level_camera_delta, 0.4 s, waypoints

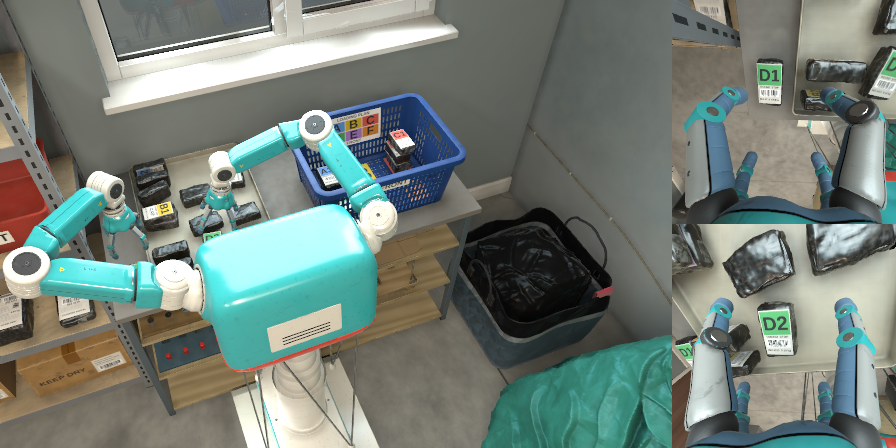R -365 1314 1195, -19 98 -4, 76 12 -64, 126, tips 0 -73 123, 73 0 123, 0 73 123, -73 0 123. L -593 1244 1049, 0 100 0, 36 0 93, 100, tips 0 57 123, 57 0 123, 0 -57 123, -57 0 123. Base. Camera 1447, 0 75 67, 100 0 0

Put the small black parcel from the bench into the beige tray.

R475524483503486502500t500501500i500500500m500500500r500500500 L500501500500500500501t500501500i501500500m500500499r500500500
